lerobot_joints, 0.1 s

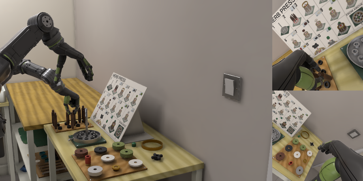R joints 14 127 33 100 -56 89 -153, 321 -330 370, 0 0 -100, 100 0 0, 96, tips 15 -12 123, 21 106 124, 4 106 125, -13 107 122, -28 104 102. L joints 119 41 -107 117 74 -73 79, 479 125 93, 0 -1 -100, -100 1 0, 6, tips 15 -31 124, 16 -60 126, 6 -43 74, -10 -40 66, -21 -39 60. Torso joints 290. Base. Camera -75 -1425 614, 50 83 -24, 86 -52 0
{"right_j1.pos": 14.2, "right_j2.pos": 127.2, "right_j3.pos": 33.4, "right_j4.pos": 99.7, "right_j5.pos": -55.7, "right_j6.pos": 89.2, "right_j7.pos": -152.5, "right_grip.pos": 100, "right_thumb_x.pos": 14.9, "right_thumb_y.pos": -12.0, "right_thumb_z.pos": 123.1, "right_index_x.pos": 21.1, "right_index_y.pos": 105.7, "right_index_z.pos": 124.2, "right_middle_x.pos": 3.9, "right_middle_y.pos": 106.3, "right_middle_z.pos": 125.3, "right_ring_x.pos": -12.6, "right_ring_y.pos": 106.7, "right_ring_z.pos": 121.6, "right_little_x.pos": -28.2, "right_little_y.pos": 104.4, "right_little_z.pos": 102.2, "left_j1.pos": 118.7, "left_j2.pos": 41.0, "left_j3.pos": -106.7, "left_j4.pos": 116.7, "left_j5.pos": 74.3, "left_j6.pos": -72.8, "left_j7.pos": 78.6, "left_grip.pos": 6, "left_thumb_x.pos": 14.9, "left_thumb_y.pos": -31.0, "left_thumb_z.pos": 124.3, "left_index_x.pos": 15.6, "left_index_y.pos": -60.4, "left_index_z.pos": 126.0, "left_middle_x.pos": 6.3, "left_middle_y.pos": -43.3, "left_middle_z.pos": 74.4, "left_ring_x.pos": -9.9, "left_ring_y.pos": -40.3, "left_ring_z.pos": 66.0, "left_little_x.pos": -21.4, "left_little_y.pos": -39.3, "left_little_z.pos": 59.6, "t1.pos": 290.4, "forward.pos": 0.0, "left.pos": 0.0, "turn_left.pos": 0.0}

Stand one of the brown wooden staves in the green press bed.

{"right_j1.pos": 14.2, "right_j2.pos": 127.2, "right_j3.pos": 33.4, "right_j4.pos": 99.7, "right_j5.pos": -55.7, "right_j6.pos": 89.2, "right_j7.pos": -152.5, "right_grip.pos": 100, "right_thumb_x.pos": 14.9, "right_thumb_y.pos": -12.0, "right_thumb_z.pos": 123.1, "right_index_x.pos": 21.1, "right_index_y.pos": 105.6, "right_index_z.pos": 124.3, "right_middle_x.pos": 3.9, "right_middle_y.pos": 106.3, "right_middle_z.pos": 125.3, "right_ring_x.pos": -12.6, "right_ring_y.pos": 106.7, "right_ring_z.pos": 121.6, "right_little_x.pos": -28.2, "right_little_y.pos": 104.3, "right_little_z.pos": 102.2, "left_j1.pos": 118.5, "left_j2.pos": 41.0, "left_j3.pos": -106.8, "left_j4.pos": 116.6, "left_j5.pos": 74.0, "left_j6.pos": -72.7, "left_j7.pos": 78.7, "left_grip.pos": 0, "left_thumb_x.pos": 14.9, "left_thumb_y.pos": -35.0, "left_thumb_z.pos": 124.3, "left_index_x.pos": 16.6, "left_index_y.pos": -53.4, "left_index_z.pos": 126.0, "left_middle_x.pos": 6.2, "left_middle_y.pos": -43.3, "left_middle_z.pos": 74.5, "left_ring_x.pos": -9.9, "left_ring_y.pos": -40.3, "left_ring_z.pos": 66.1, "left_little_x.pos": -21.2, "left_little_y.pos": -39.3, "left_little_z.pos": 59.7, "t1.pos": 290.5, "forward.pos": 0.3, "left.pos": 0.0, "turn_left.pos": 0.0}
